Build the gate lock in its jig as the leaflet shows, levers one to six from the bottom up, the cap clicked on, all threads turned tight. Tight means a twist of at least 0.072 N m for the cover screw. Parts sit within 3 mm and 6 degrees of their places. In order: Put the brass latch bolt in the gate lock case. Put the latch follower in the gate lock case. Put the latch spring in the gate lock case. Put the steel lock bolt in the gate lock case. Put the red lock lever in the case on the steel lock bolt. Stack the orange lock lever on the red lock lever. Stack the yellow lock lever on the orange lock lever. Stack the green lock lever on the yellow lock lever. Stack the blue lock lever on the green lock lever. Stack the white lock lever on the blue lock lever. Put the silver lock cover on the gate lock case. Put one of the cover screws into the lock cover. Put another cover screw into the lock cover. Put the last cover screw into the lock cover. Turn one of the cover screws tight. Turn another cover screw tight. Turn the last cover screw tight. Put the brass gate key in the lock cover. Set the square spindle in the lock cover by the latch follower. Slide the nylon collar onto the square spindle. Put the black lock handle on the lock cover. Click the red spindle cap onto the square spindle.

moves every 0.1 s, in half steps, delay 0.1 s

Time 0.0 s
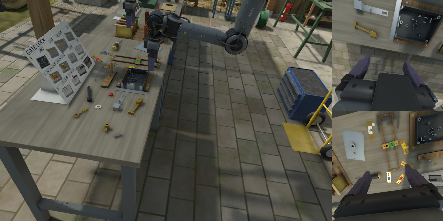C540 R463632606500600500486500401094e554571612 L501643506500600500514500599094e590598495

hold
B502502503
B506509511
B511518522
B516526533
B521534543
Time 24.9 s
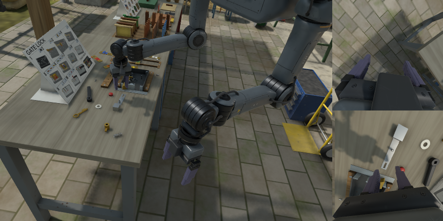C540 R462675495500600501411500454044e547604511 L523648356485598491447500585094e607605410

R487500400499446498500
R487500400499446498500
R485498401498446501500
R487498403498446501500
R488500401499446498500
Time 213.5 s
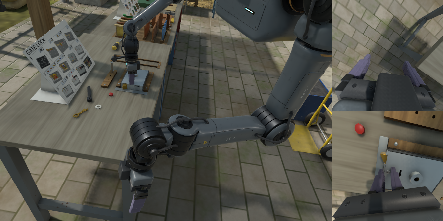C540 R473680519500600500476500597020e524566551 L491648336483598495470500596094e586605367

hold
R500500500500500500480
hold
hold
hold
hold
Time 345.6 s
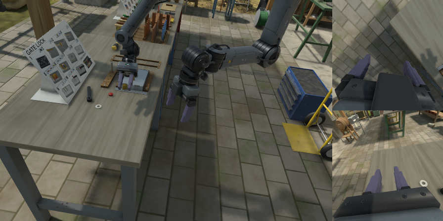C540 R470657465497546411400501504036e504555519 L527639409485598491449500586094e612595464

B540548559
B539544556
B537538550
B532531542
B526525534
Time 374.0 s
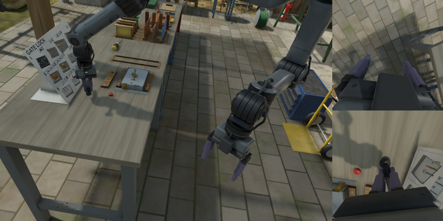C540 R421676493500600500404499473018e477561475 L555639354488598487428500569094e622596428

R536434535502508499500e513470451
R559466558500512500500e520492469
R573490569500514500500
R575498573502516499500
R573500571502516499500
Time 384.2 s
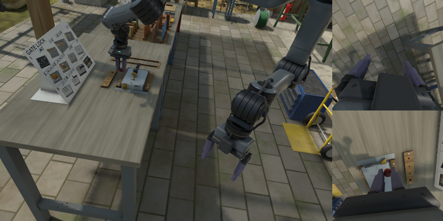C540 R462661520499600500401499511021e493562459 L555639354488598488428500569094e622595428

R560508580500434500500
R552516569500442500500
R534526545500462500500
R513532521500482500500
R504522505
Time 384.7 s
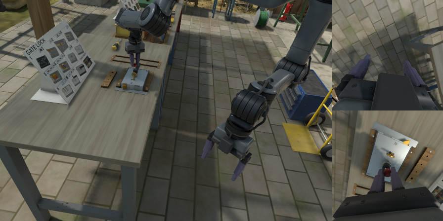C540 R476664539500600500410500457021e500576471 L555639354488598488428500569094e622595428

R500508500
hold
hold
hold
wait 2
R500510500
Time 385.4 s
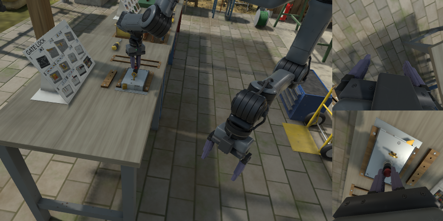C540 R476667540500600500411500455021e501577471 L555639354488598487428500569094e622595428

R500518500
R501514502
hold
hold
R502506499
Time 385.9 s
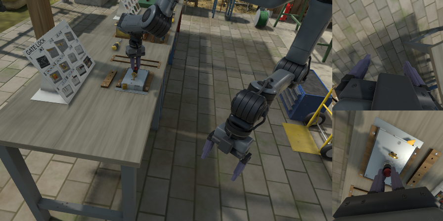C540 R476669540500600500411500455021e501577472 L555639354488598487428500569094e622595428

hold
hold
hold
R502498499
hold
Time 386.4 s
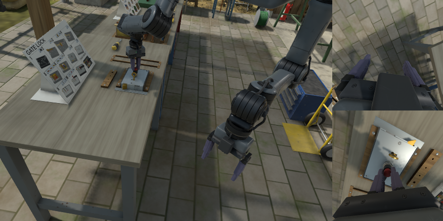C540 R477670540500600500411500455021e502577472 L555639354488598487428500569094e622596428

hold
hold
R500504500
R499508498
R499510498
R499510498
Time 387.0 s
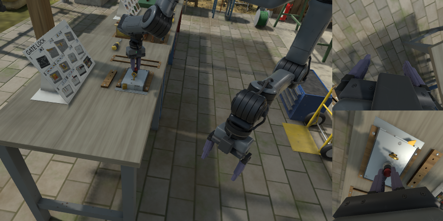C540 R477670540500600500411500455021e502577472 L555639354488598487428500569094e622595428

R502510499
R502510499
hold
hold
R503512497
R505516496
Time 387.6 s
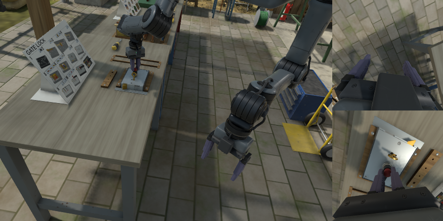C540 R476671540500600500411500455021e502577471 L555639354488598487428500569094e622595428

R505520496
R505520493
R505520493e497498497
R506520492e496498498
R506522492
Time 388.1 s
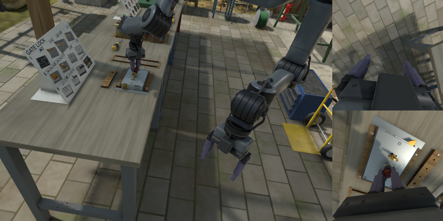C540 R476672539500600500411500455022e502577471 L555639354488598488428500569094e622595428

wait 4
R506514495
R505508496
R503502497
R503498500
R500494500
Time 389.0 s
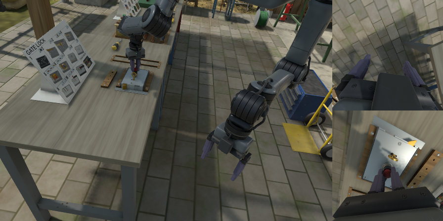C540 R476672539500600500411500455021e501577471 L555639354488598488428500569094e622596428

R500492500
hold
hold
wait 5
R500502500
R500506500
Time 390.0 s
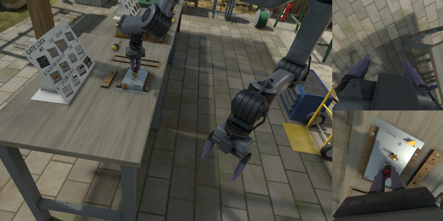C540 R476671539500600500411500455021e501577471 L555639354488598487428500569094e622596428

hold
hold
hold
hold
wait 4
R497500500
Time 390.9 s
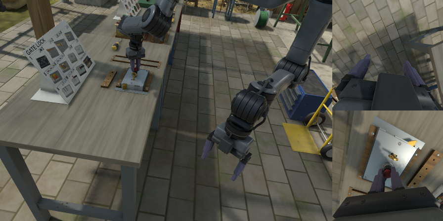C540 R476671539500600500411500455021e501577472 L555639354488598487428500569094e622596428

R496500501
R494500502
hold
R496500501501500502511
hold
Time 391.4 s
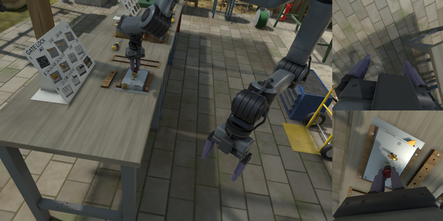C540 R476671540500600499411500455021e501577472 L555639354488598487428500569094e622596428

hold
hold
hold
R500500500
hold
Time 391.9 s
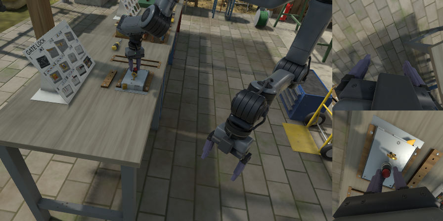C540 R475671540500600500411500455032e501577472 L555639354488598487428500569094e622596428

hold
hold
R500484500
R502468499500500500540
R507452496500500500540
R522444492500500500540e489480481
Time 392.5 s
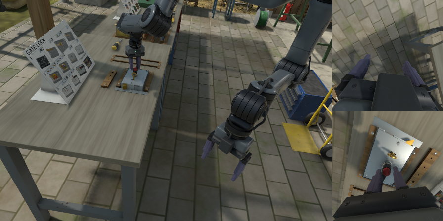C540 R476668540499600500411500455032e501577471 L555639354488598487428500569094e622596428

R544450480500500500540e475462466
R564464470499500498540e485458455
R570476468500500497540e494460457
R563482472502500499534e505468463
R545486479e513484473
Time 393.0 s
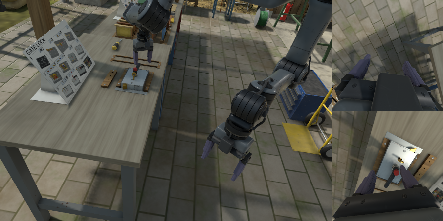C540 R489656534500600500411500455075e498568462 L555639354488598487428500569094e622595428

R533492487e515494484
R517496493e511496491
hold
hold
hold
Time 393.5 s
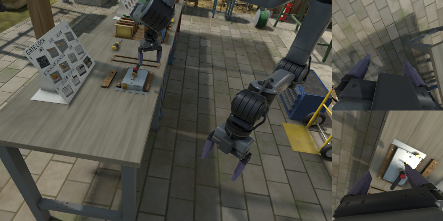C540 R496654530500600501411500455094e501565457 L555639354488598487428500569094e622595428

hold
hold
hold
hold
hold
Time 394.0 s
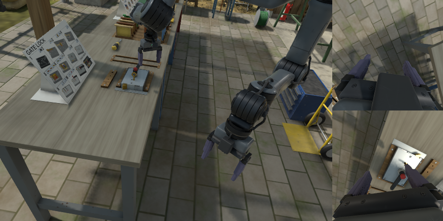C540 R496654530500600501411500455094e501565457 L555639354488598487428500569094e622595428

hold
hold
hold
hold
hold
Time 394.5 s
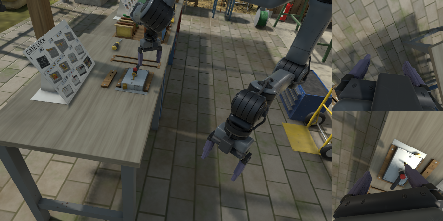C540 R496654530500600501411500455094e501565457 L555639354488598487428500569094e622595428

done
